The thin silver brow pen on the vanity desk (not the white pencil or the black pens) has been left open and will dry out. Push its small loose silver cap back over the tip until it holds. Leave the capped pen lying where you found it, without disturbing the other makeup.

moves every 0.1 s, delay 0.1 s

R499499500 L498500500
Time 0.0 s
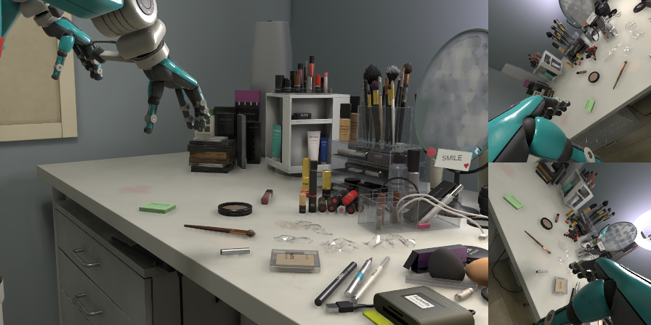C509 R476514421500600500565500576063t510492581i514569582m503570583r492570580l481569568e440462363 L432497462500600500435500424063t510508581i514431582m503430583r492430580l481431568e379488470

Rm500499500
Ri499500500m500487499r500493501l500499501
Rt500500499i497500499m500471490r500472496l501484505 L499499500
Ri496500498m501464475r501461481l504464497
Rt500499498i497500498m502474472r502467465l505460479
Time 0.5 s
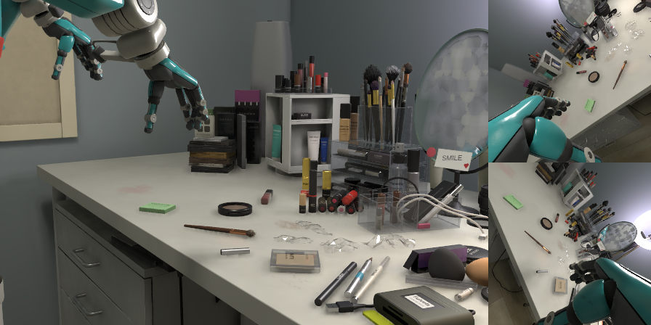C509 R476513421500600500565500576055t510493581i512568582m502548577r492551580l482559572e440462363 L432497462500600500435500424063t510508581i514431582m503430583r492430580l481431568e379488470

Rt500499499m501488480r501484468l503475470
Rr501496482l501492476
Rm500499495l500501490
Rt500501499m500500496l500501495
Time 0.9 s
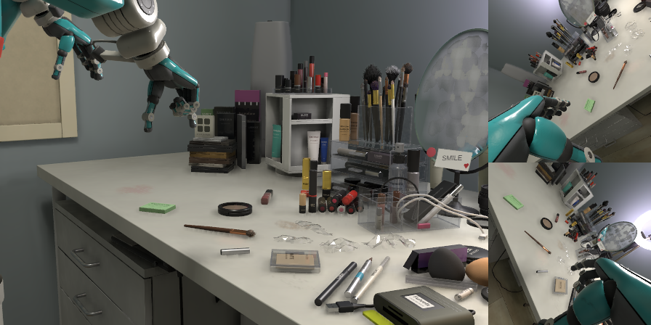C509 R476513421500600500565500576047t510492580i510569580m504529553r493526544l486525543e440462363 L432497462500600500435500424063t510508581i514431582m503430583r492430580l481431568e379488470

R499500502t500506497i500491494
R502499505t500512492i500489492
R504499508t500511493i500490493
R506499510t500510495i501491497
